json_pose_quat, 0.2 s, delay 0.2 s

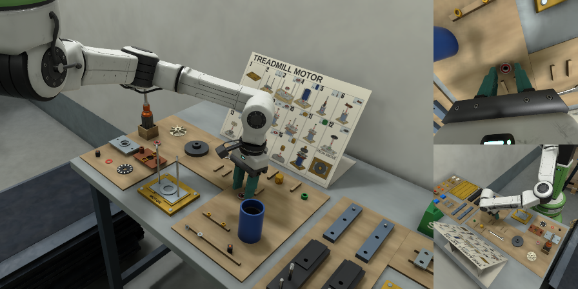R 754 -154 29, -12 2 -99, 17 99 0, 38. Base. Camera 112 -620 686, 63 56 -55, 68 -73 3
{"arm": {"position": [0.754, -0.154, 0.029], "rotation": [0.060, -0.086, -0.994, -0.004], "gripper": 0.038}, "base": [0.000, 0.000, 0.000]}

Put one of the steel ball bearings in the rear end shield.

{"arm": {"position": [0.753, -0.154, 0.017]}}
